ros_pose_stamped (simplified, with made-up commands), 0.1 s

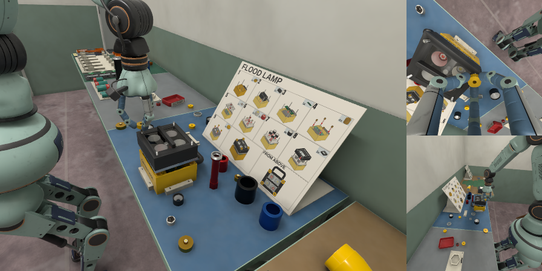R 270 -288 154, -1 -1 -100, -16 99 -1, 19, tips 0 -17 146, 15 9 146, -15 9 146. Base. Camera 124 -820 459, 46 71 -53, 85 -52 5
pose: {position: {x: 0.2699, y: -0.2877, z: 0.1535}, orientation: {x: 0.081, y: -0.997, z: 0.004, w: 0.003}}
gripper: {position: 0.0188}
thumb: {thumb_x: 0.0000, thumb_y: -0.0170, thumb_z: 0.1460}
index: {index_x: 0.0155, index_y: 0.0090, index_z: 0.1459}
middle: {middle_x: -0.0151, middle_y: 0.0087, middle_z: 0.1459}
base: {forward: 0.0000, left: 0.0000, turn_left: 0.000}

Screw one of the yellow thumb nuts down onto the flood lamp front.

pose: {position: {x: 0.2699, y: -0.2877, z: 0.1465}, orientation: {x: 0.081, y: -0.997, z: 0.004, w: 0.003}}
gripper: {position: 0.0041}
thumb: {thumb_x: 0.0000, thumb_y: -0.0052, thumb_z: 0.1405}
index: {index_x: 0.0007, index_y: 0.0005, index_z: 0.1383}
middle: {middle_x: -0.0009, middle_y: 0.0000, middle_z: 0.1379}
base: {forward: -0.0001, left: 0.0000, turn_left: 0.000}
